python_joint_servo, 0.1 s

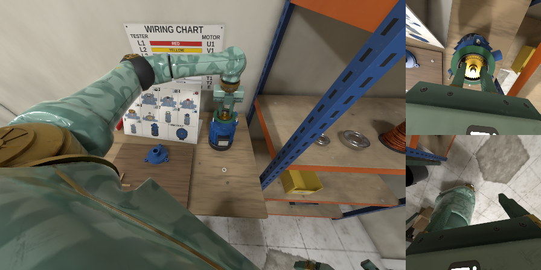R joints -10 43 -19 127 69 -114 81, 258 -288 -13, 0 -1 -100, -12 -99 1, 110. L joints 89 39 -85 84 120 -110 112, 541 234 204, 0 0 -100, 53 -85 0, 31. Torso joints 361. Base. Head 36 50. Camera 120 45 593, 52 38 -77, 59 -81 0
right.servo_j([-0.181, 0.749, -0.329, 2.218, 1.206, -1.985, 1.415])
right.gripper.move(0.110)
left.servo_j([1.560, 0.683, -1.486, 1.466, 2.103, -1.915, 1.955])
left.gripper.move(0.031)
torso.move(0.361)
base.move(0.000, 0.000, 0.000)
head.move(0.630, 0.873)

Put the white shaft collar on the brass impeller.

left.servo_j([1.575, 0.683, -1.488, 1.466, 2.119, -1.928, 1.962])
